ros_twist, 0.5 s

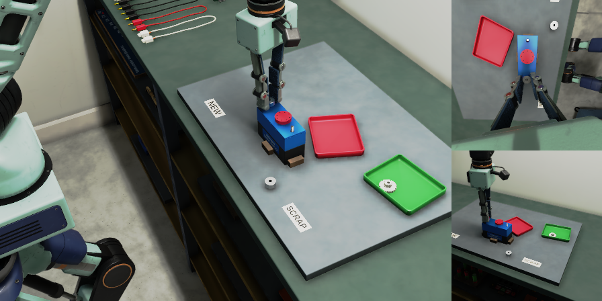R 519 -57 113, 0 0 -100, -97 -24 0, 20. Base. Camera 78 -808 761, 31 68 -67, 88 -47 -7

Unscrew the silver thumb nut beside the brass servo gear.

twist: {linear: {x: 0.000, y: 0.000, z: -0.001}, angular: {x: 0.00, y: 0.00, z: -0.15}}
gripper: {position: 0.035}
cmd_vel: {linear: {x: 0.000, y: 0.000}, angular: {z: 0.000}}
